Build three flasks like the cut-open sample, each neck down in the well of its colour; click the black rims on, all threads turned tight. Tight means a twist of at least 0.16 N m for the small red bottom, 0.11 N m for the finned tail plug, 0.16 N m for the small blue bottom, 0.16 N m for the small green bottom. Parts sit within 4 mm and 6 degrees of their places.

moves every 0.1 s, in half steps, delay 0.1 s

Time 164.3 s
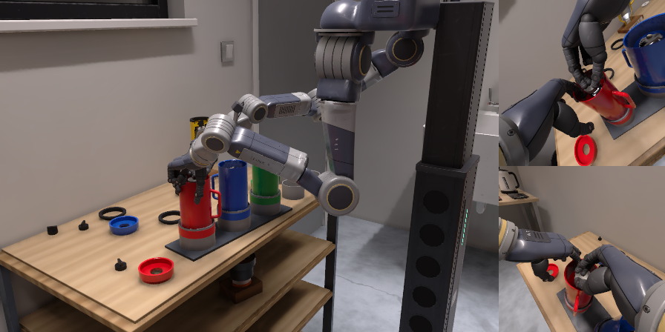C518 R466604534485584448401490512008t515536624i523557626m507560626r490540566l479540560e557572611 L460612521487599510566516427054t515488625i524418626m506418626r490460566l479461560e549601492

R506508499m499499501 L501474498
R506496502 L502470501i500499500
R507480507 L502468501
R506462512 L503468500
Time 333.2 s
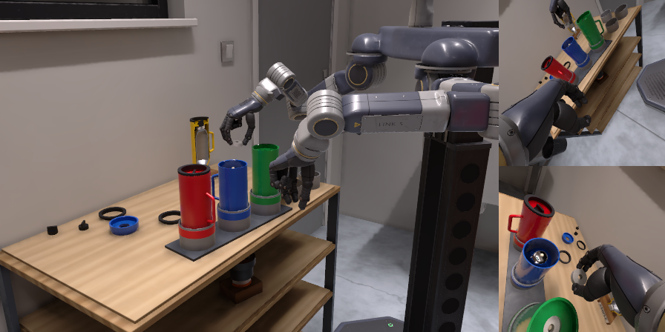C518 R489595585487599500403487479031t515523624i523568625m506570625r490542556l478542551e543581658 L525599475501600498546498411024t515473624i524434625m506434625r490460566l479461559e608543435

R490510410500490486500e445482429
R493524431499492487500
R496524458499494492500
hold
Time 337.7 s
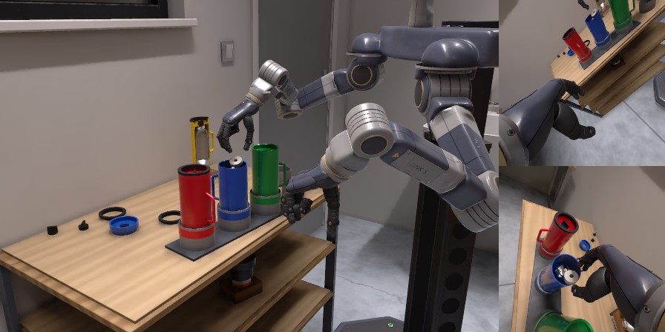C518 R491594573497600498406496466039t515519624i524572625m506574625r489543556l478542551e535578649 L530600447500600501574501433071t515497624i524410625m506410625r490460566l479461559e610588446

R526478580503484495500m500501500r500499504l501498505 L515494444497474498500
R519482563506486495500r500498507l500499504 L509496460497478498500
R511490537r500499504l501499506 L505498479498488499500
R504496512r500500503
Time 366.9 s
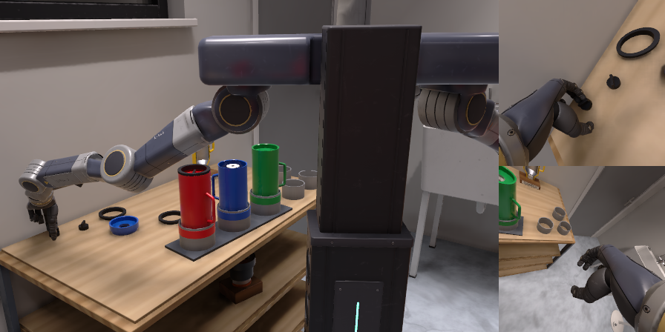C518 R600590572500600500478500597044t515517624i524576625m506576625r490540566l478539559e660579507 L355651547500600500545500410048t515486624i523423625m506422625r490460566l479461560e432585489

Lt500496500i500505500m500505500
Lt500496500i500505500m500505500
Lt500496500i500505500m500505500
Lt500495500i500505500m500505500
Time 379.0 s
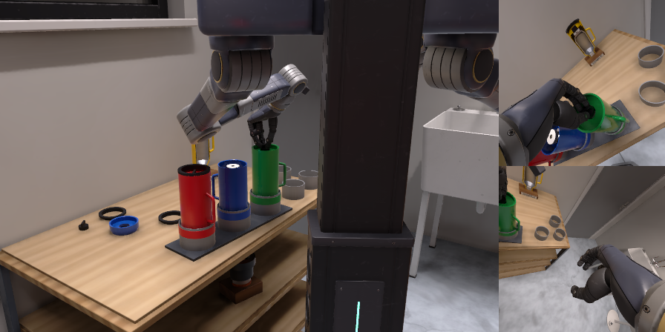C518 R600569572500600500478500597044t515517624i524576625m506576625r490540566l478539559e660558507 L511599591500600499576499435006t514465625i524442626m506445624r490457556l478458551e467568534

L500508497500540500500t503480492i497514495m500508497e465498480
L498508499498584499500t503478491i497515494m500510496e428494456
L497508498498604499500t503475489i496517493m499511495e415492440
L498508496498608499500t503474488e420490436
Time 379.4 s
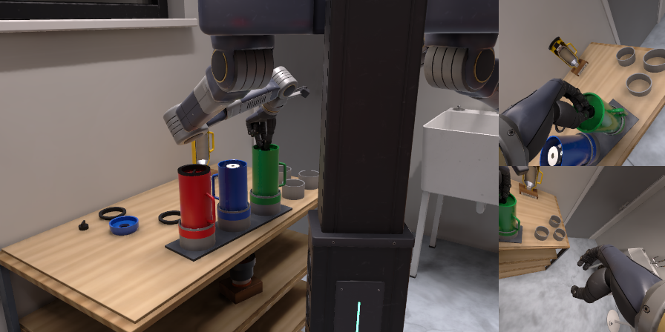C518 R601569572500600500477500597044t515517624i524576625m506576625r490540566l478539559e660558507 L511599592500600500552500415003t515462624i524442626m506446624r490457556l478458551e459568530

L501508496500608497500e430484440
L501508496501604498500i497518493e443476452
L499508494500598500500
L497506493498592499500
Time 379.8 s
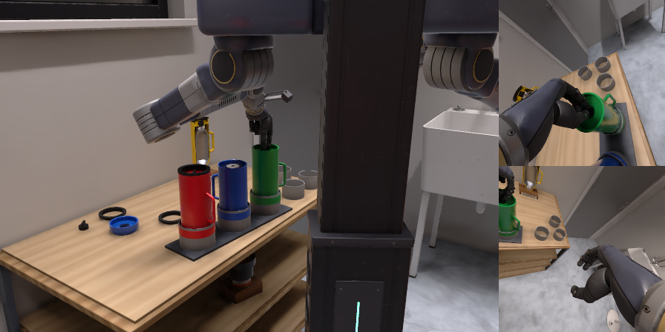C518 R600569572500600500478500597044t515517624i524576625m506576625r490540566l478539559e660558507 L511600592500600500466500406002t515462624i523441626m505447624r490457556l478458551e443564518

L498506496498588499500
L498506496498588499500
L498506496498590499500
L498506496500598500500t501475489
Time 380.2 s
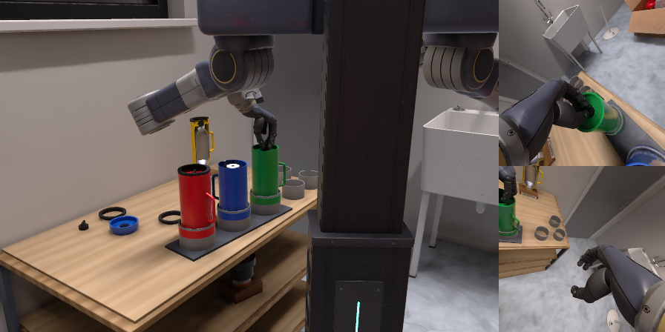C518 R600569572500600500478500597044t515517624i524576625m506576625r490540566l478539559e660558507 L511600592500600500419500441002t515462624i523441627m505447624r490457556l478458551e441559518

L498506496500606500500
L498506496500608500500e560464582
L498504496500610500500
L495504497500610500500
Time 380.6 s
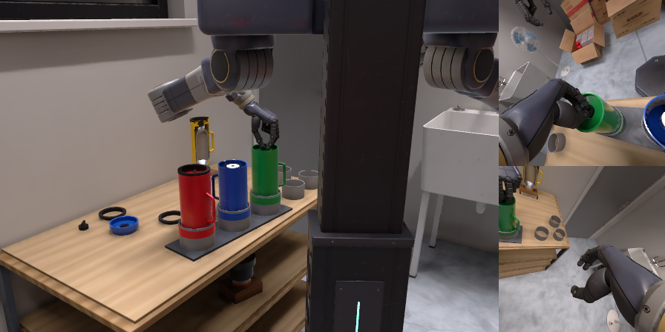C518 R600569572500600500478500597044t515517624i524576625m506576625r490540566l478539559e660558507 L511600592501600500403501524002t515461624i523441627m505447624r490457556l478458551e450554532

L497504498500608500500
L498504496499608502500e606452565
L496504495499604502500
L497502498500568500500
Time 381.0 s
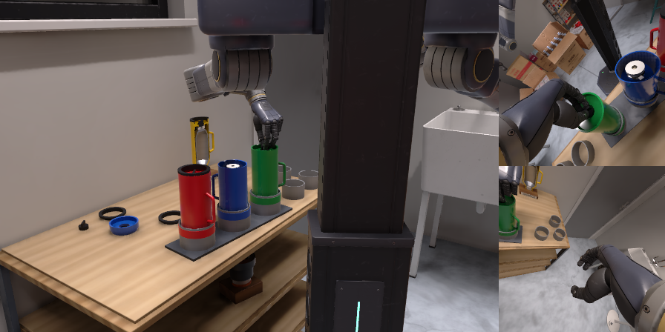C518 R600569572500600500478500597044t515517624i524576625m506576625r490540566l478539559e660558507 L511600591500600499451501587002t515461624i523442627m505447624r490457556l478458551e470545547

hold
hold
L495502497500502500500
hold
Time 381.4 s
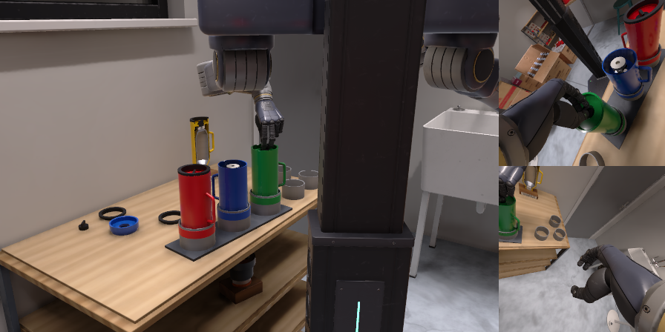C518 R600569572500600500477500597044t515517624i524576625m506576625r490540566l478539559e660558507 L511600592500600499469501595002t515461624i523442627m505447624r490457556l478458551e478542550

hold
L497500498t500480492i498515494m500509495
L497498498t500492497i499506498m500503498
Lt500501500i500499500m500499500
L498498496t501502500i499497500m500498500
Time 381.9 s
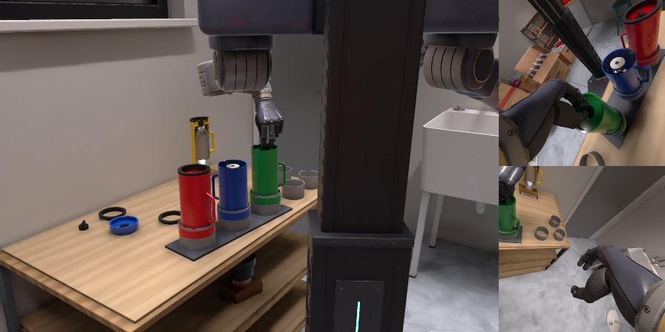C518 R600569572500600500478500597044t515517624i524576625m506576625r490540566l478539559e660558507 L511600592500600498470501595002t514462624i524442626m504447624r490457556l478458551e478542550

Lt501503500i499496500m500497500
L498496496t501504500i499495500m500497500
L500484497t500506500i500494499m501493500r500501502l500500502
L501472496500492500500i501497500m501493501r500502506l500501504e493480503
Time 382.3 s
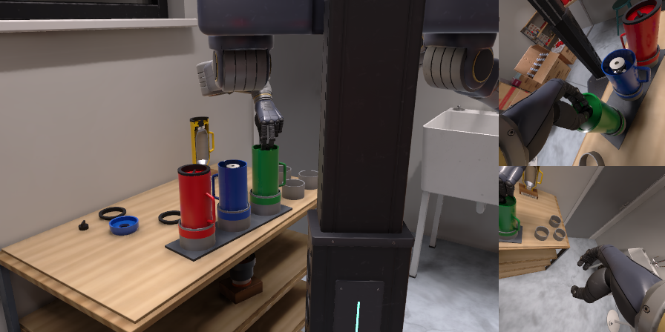C518 R600569572500600500478500597044t515517624i524576625m506576625r490540566l478539559e660558507 L511600591500600498470501595010t514465624i523438626m504442624r490457556l478458551e477542550

L501478496502458501500i501499500m501495501r500501504l501502506e461488492
L500492497500422503500t501502501m501498501r501503504l501501504
L498498496500404500500i500501499r501502504l500500502
L498498496500402500500l500500502e413534446
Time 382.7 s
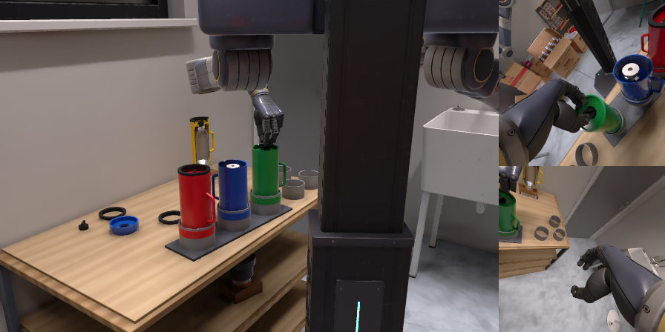C518 R601569572500600500478500597044t515517624i524576625m506576625r490540566l478539559e660558507 L511596591499600499442500582019t514470624i524435626m506436625r490459561l478460556e469541547

L498498496500402500500r500500502
L500500497500400500500r499499502l501501502e424530434
L501500498500400500500
L501498496500402500500e442516437
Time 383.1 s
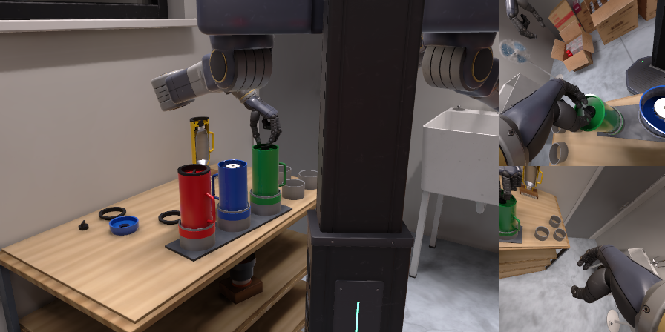C518 R600569572500600500478500597044t515517624i524576625m506576625r490540566l478539559e660558507 L511596591499600498402499519020t515471625i524436625m506436625r490460565l478460559e450548534

L501498496500406500500
L501498498500410500500
L501500498500414500500
L501500498500418500500
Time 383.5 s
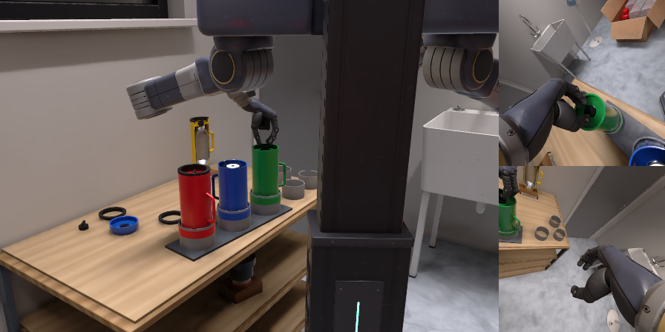C518 R600569572500600500478500597044t515517624i524576625m506576625r490540566l478539559e660558507 L511596591500600498414499450020t515471625i524436625m506436625r490460566l479461559e439550521

L501498498500420500500
L501498498499420502500
L500500497499418502500
L501500498499410502500
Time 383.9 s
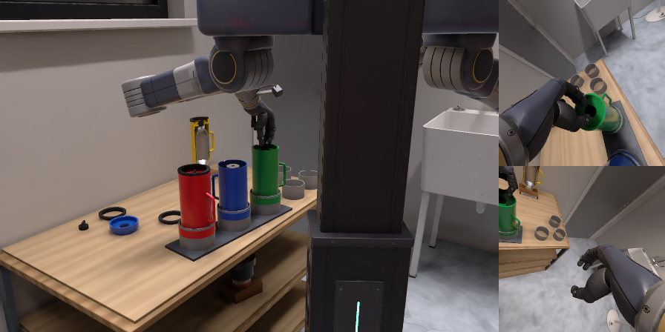C518 R600569572500600500478500597044t515517624i524576625m506576625r490540566l478539559e660558507 L511596591500600498459498409020t515471625i524436625m506436625r490460566l479461559e437549520

L500498500499404502500
L500498500499400502500
L498502499500404503500e574512562
L500506497500438503500
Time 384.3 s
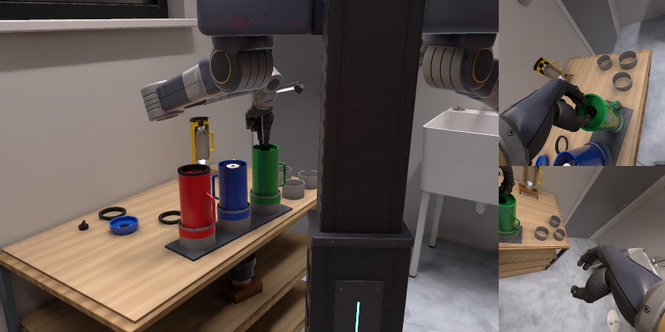C518 R600569572500600500478500597044t515517624i524576625m506576625r490540566l478539559e660558507 L511596591502600498528498404020t515471625i524436625m506436625r490460566l479461559e448554530

L500512497
L498518496
L498518496
L498510499
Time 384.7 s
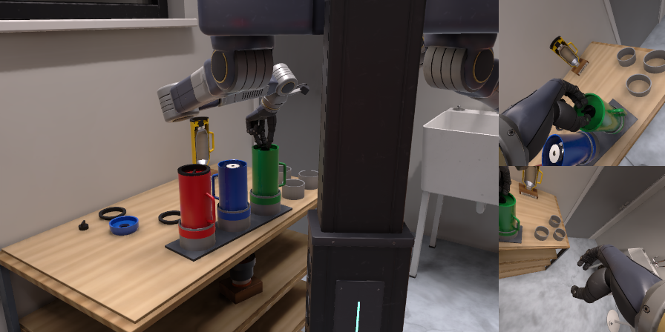C518 R600569572500600500478500597044t515517624i524576625m506576625r490540566l478539559e660558507 L511598591501600499553499415020t515471625i524436625m506436625r490460566l479461559e454556534

hold
L500500497
L500500497
hold
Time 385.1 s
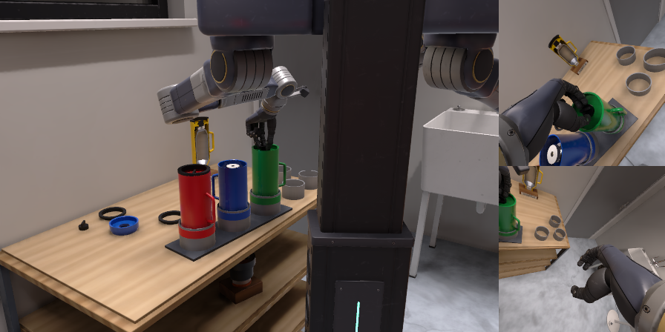C518 R600569572500600500478500597044t515517624i524576625m506576625r490540566l478539559e660558507 L511600591501600499553498415020t515471625i524436625m506436625r490460566l479461559e454556534

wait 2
L498500496
L498500496500498500500
hold
L498498499500500500500
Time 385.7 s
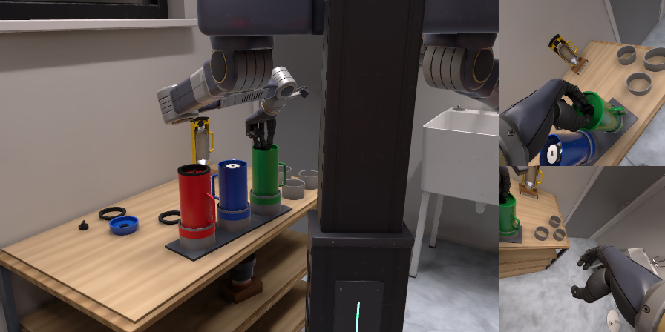C518 R600569572500600500478500597044t515517624i524576625m506576625r490540566l478539559e660558507 L511600591501600499554498416020t515471625i524436625m506436625r490460566l479461559e454556534

hold
Lt500494500i500504500m500505500
hold
Lt500494500i500504500m500505500
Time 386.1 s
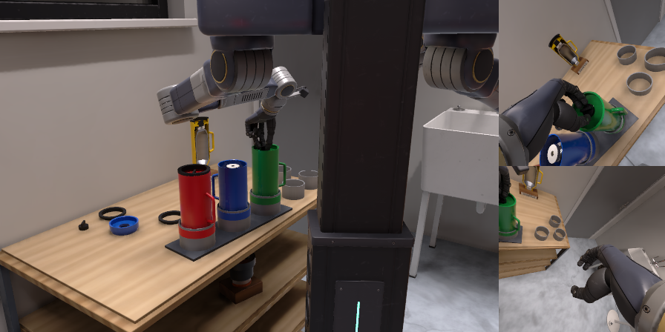C518 R600569572500600500478500597044t515517624i524576625m506576625r490540566l478539559e660558507 L511600591501600499554498416020t515471625i524436625m506436625r490460566l479461559e454556534

Lt500494499i500505500m500500499
Lt500499499
Lt500492497i499503499m500505498
Lt503473489i497512495m499514495r500500498l500500498
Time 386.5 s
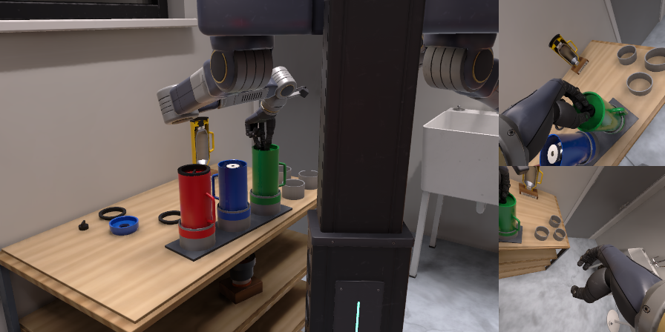C518 R600569572500600500478500597044t515517624i524576625m506576625r490540566l478539559e660558507 L511600591501600499554498416010t515465625i524440626m506439625r490460566l479461559e454556534

Lt504466484i497516493m499516493r500500497
Lt503474489i498514494m499511495l501500497
Lt504471485i497518492m500513493r500500497
L500502497t504468483i496519491m500514492r500500497l501499498
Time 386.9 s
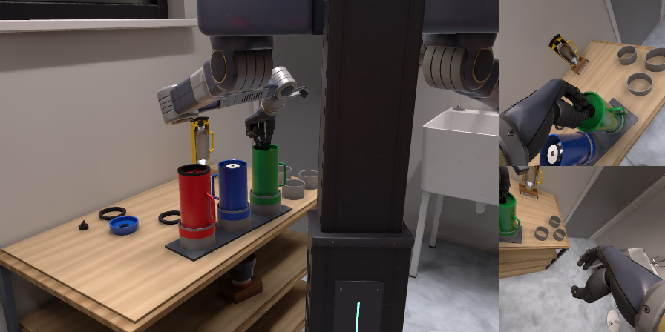C518 R600569572500600500478500597044t515517624i524576625m506576625r490540566l478539559e660558507 L511600591501600499554498416004t515461623i524440626m506444624r490460563l479461558e454556534

L500506497t505467482i496520491m499515492l500500498
L500508497498520499500t505466482i497522490m497515492r500500497l500500498
L500510497498560499500t505466481i498523490m497515492l500500498e454488465
L498510496498588499500t505465480r500499498l500499498e432480447
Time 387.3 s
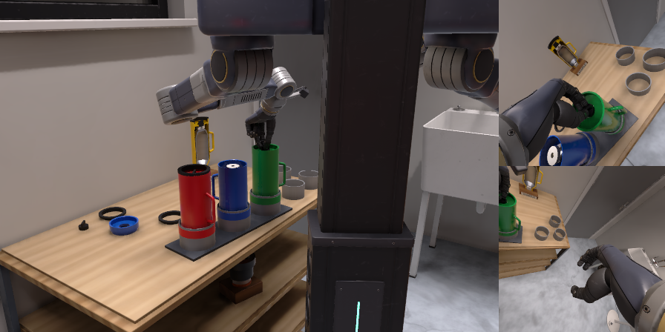C518 R600569572500600500478500597044t515517624i524576625m506576625r490540566l478539559e660558507 L511600591501600499548499412003t515460623i523439626m505444624r490460560l479460554e453556533

L496508495498598499500t506465480m503516491e434480441
L497508498500596497500t506465479m504517490l500499499e445474449
L500508497500588497500t506464479i489520490m504518490r500498499e457456467
L499508494501582498500t506463477i489521489e472460480
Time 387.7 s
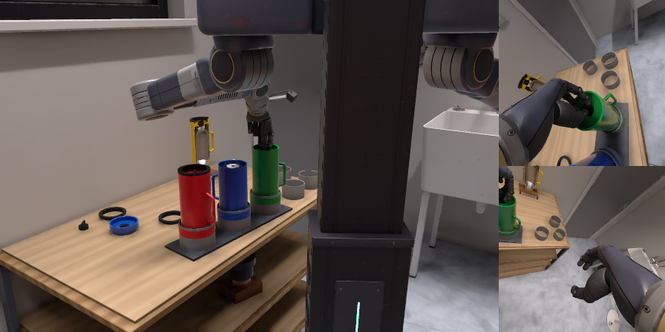C518 R600569572500600500478500597044t515517624i524576625m506576625r490540566l478539559e660558507 L511600591501600499481499402000t515459623i531443625m503444624r490459558l478459553e439551522

L498508496501576498500t507463477i490523488
L496506499500572500500t508462476i493527486
L496506499500572500500
L496506499500578500500t507460474i495530485
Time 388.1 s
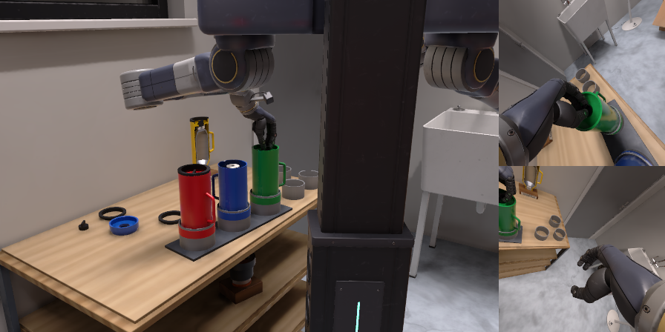C518 R600569572500600500478500597044t515517624i524576625m506576625r490540566l478539559e660558507 L511600591501600499430500429001t515459623i523439626m505447623r490458557l478459552e436545520

L497506498502582501500
L498506496503588500500t507459472i493530484m499517489r500499499l500499499e541508549
L498506496501596498500
L498506496500602500500t507458471i493531484m499518489
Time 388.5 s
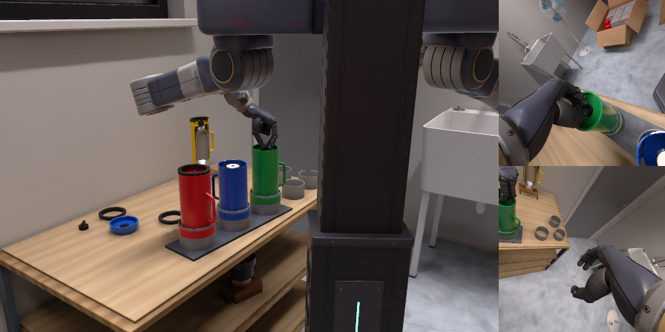C518 R600569572500600500478500597044t515517624i524576625m506576625r490540566l478539559e660558507 L511600591501600499401501483001t516458623i525439626m506446623r490458557l478459552e442548526

L499506494502602501500t507457470i493532483e580480577
L499506494502602501500e587464574
L498506496503602500500
L498506496501602498500e604474557
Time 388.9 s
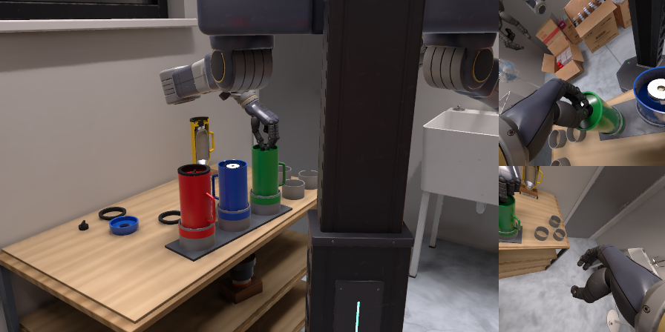C518 R600569572500600500478500597044t515517624i524576625m506576625r490540566l478539559e660558507 L511600591501600499412501548001t516458623i525439626m506446623r490457556l478458551e458544541

L498506496500600500500
L498504496502574501500
L498504496502534501500
L496504495
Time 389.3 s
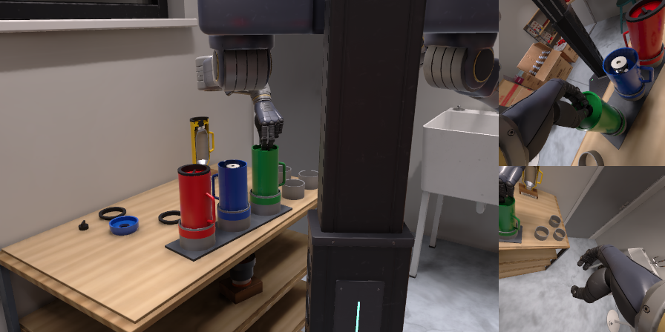C518 R601569572500600500478500597044t515517624i524576625m506576625r490540566l478539559e660558507 L511600591501600499471501596000t516458623i525439626m506446624r490457556l478458551e477539551

hold
hold
hold
L498500496t504472485i496521491m499511493
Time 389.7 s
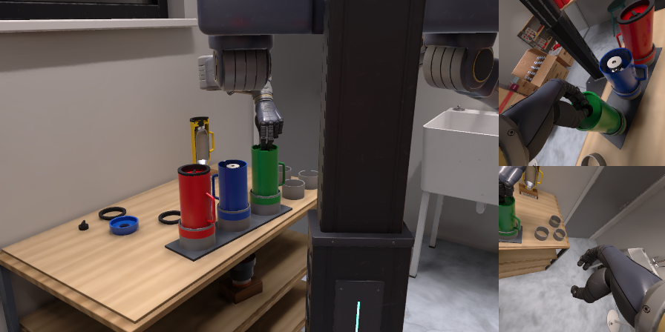C518 R600569572500600500478500597044t515517624i524576625m506576625r490540566l478539559e660558507 L511600591501600499475501597000t516458623i525439626m506446624r490457556l478458551e478539551

L498498496t500495498i499504499m500502499
Lt500501500i499499500m500499500
Lt501502500i499497500m501498500
Lt501503500i500495500m500497500
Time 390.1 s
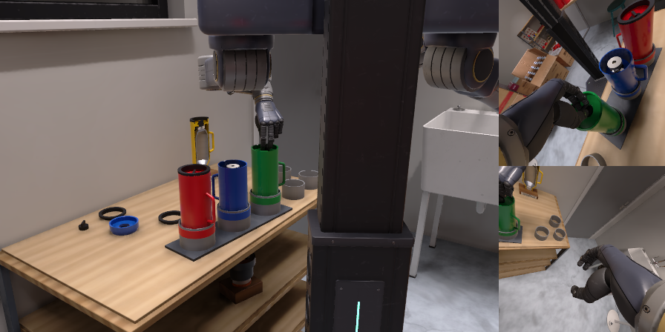C518 R600569572500600500478500597044t515517624i524576625m506576625r490540566l478539559e660558507 L511600591501600499475501597003t515460623i525439626m506445624r490457556l478458551e477539551

L498496496t500508500i500494500m500494500r500501501l500501501
L500484497t500510501i499497500m500493501r500502503
L501472498500494500500i499501500r500501503l500501503
L502478497500458500500t500503501m501497501r500501507l501502506e465496487
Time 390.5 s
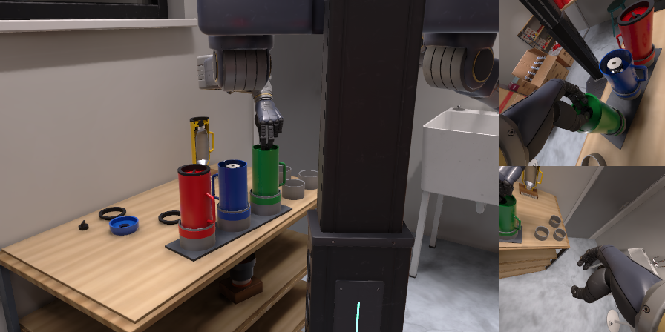C518 R600569572500600500478500597044t515517624i524576625m506576625r490540566l478539559e660558507 L511599591501600499475501597016t516467623i524433626m506439624r490458558l478459552e477538551

L501492496500418500500e428510473
L495498497500400500500r500501505l500500503e408522457
L497500498500396500500l500500502
L500500497498396499500e410526436
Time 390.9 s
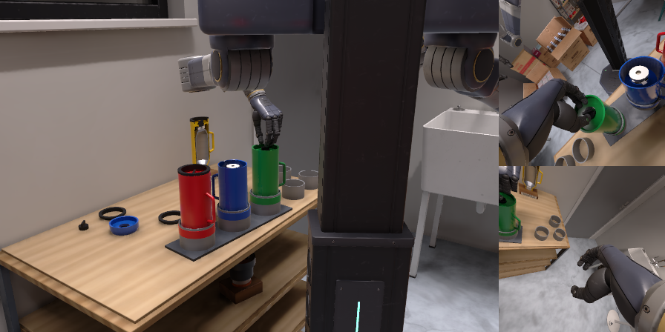C518 R600569572500600500478500597044t515517624i524576625m506576625r490540566l478539559e660558507 L511596591500600500430500572020t515471624i524435626m507436625r490459565l478461558e463540545

L501498496498396499500
L501498496500396500500e425512430
L502498497500398500500l501500501
L501498498500408500500e453488449
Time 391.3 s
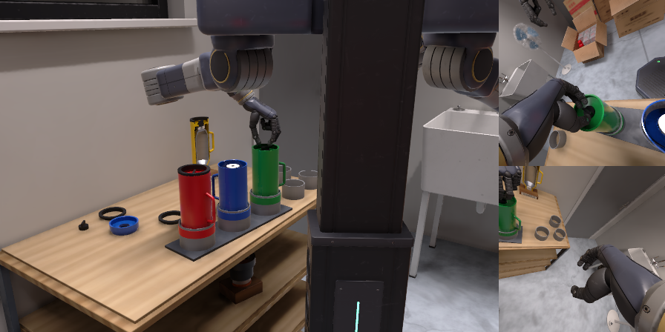C518 R600569572500600500478500597044t515517624i524576625m506576625r490540566l478539559e660558507 L511596591500600499400500501020t516470624i524435626m507436625r490460566l478461559e444544530

L501500498500416500500
L501500498500422500500e477456481
L502498497500428500500e485464490
L501498496500430500500
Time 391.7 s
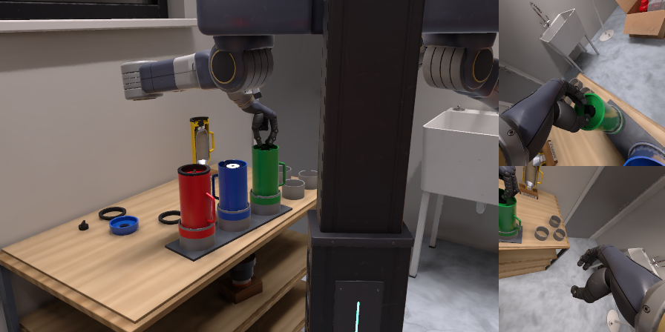C518 R600569572500600500478500597044t515517624i524576625m506576625r490540566l478539559e660558507 L511596591500600499421499439020t516470624i524435626m507436625r490460566l479461560e435538522

L500500497499430502500
L501500498497428500500
L501498498500426500500
L500498500502418501500
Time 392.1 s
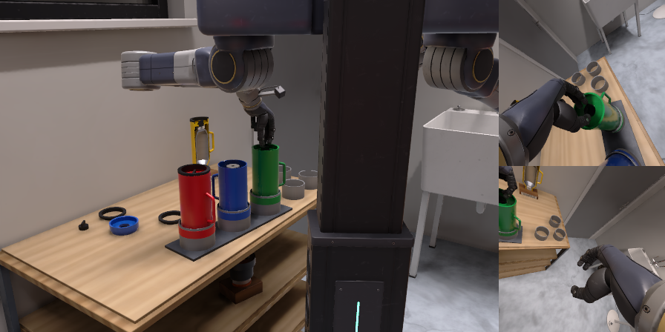C518 R600569572500600500478500597044t515517624i524576625m506576625r490540566l478539559e660558507 L511596591500600498463498407020t516470624i524435626m507436625r490460566l479461560e436535523

L500500500499406502500
L500498500499398502500e572520568
L500500500499398502500
L501504498500424503500e566516549
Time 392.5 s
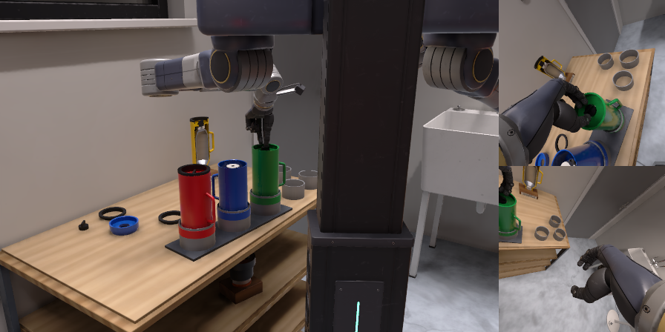C518 R600569572500600500478500597044t515517624i524576625m506576625r490540566l478539559e660558507 L511596591501600499531498405020t516470624i524435626m507436625r490460566l479461560e446540534

L501512496499466502500
L498516496499492502500
L495518497
L497512498
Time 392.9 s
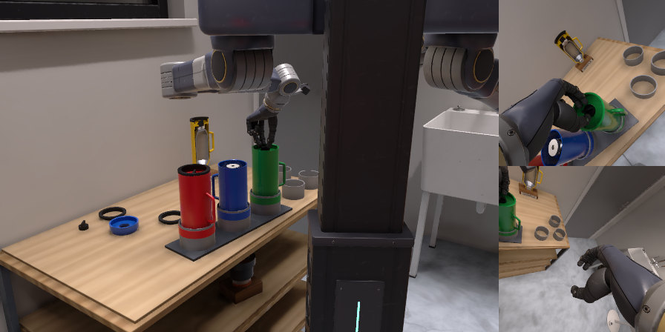C518 R600569572500600500478500597044t515517624i524576625m506576625r490540566l478539559e660558507 L511598591500600499561499421020t516470624i524435626m507436625r490460566l479461560e455543540

hold
L501500498
L501500498
Li500502500m500501500
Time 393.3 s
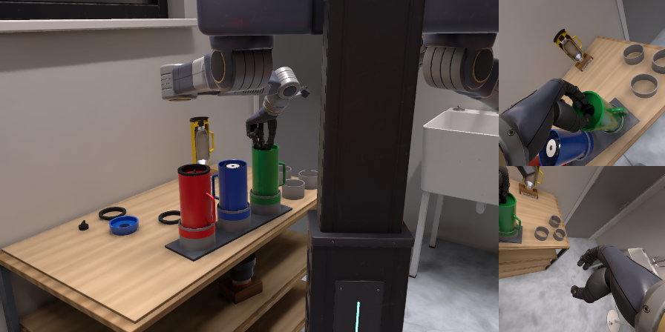C518 R600569572500600500478500597044t515517624i524576625m506576625r490540566l478539559e660558507 L511600591500600499561499421020t516470624i524435626m507436625r490460566l479461560e455544539

Lt499495500i500506500m500505500
Li500506500
Li500507499m500505500
Lt500498500i500507499m499500500
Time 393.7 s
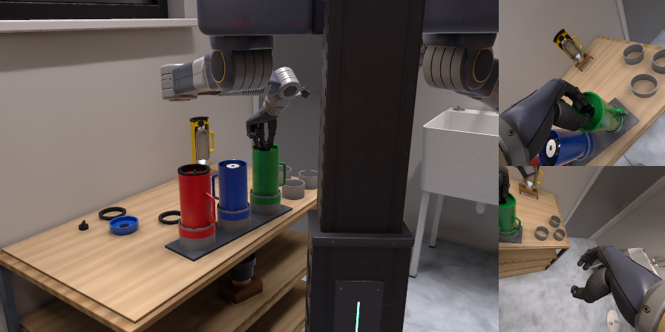C518 R600569572500600500478500597044t515517624i524576625m506576625r490540566l478539559e660558507 L511600591500600499561499421013t515467624i524440626m507439626r490460566l479461560e455544540

Lt500501500i500507500
Lt501489496i499506498m500506497l500500499
Lt504469487i496515493m499516493r500500498l500500498
Lt507455473i494522487m499523487r500500497l500500497
